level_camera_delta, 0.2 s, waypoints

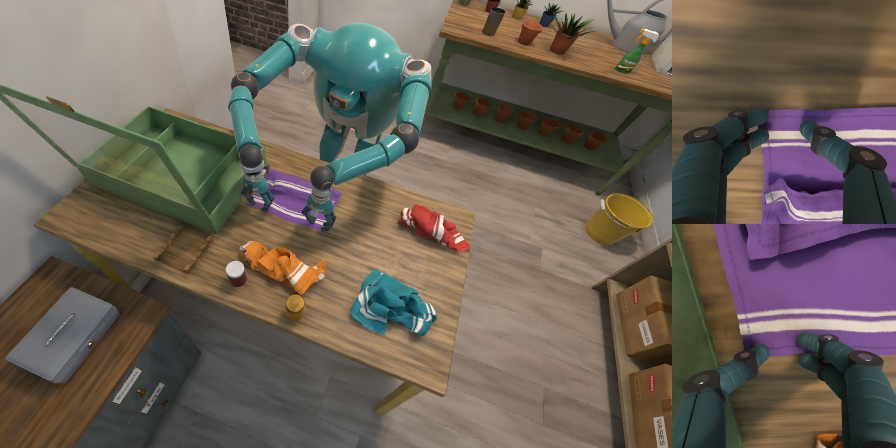R -187 1000 780, 1 100 0, 93 -1 -36, 28, tips 0 -23 145, 12 22 146, -12 22 146. L 31 997 705, 0 100 0, -94 0 35, 30, tips 0 24 145, 12 -23 147, -12 -23 147. Base. Camera 1021, 8 81 58, 100 -9 0

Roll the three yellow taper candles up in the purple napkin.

R499508501500500500501t500500500i500500500m500500500 L500508500500500500501t500500500i500501500m500500500 B500500500
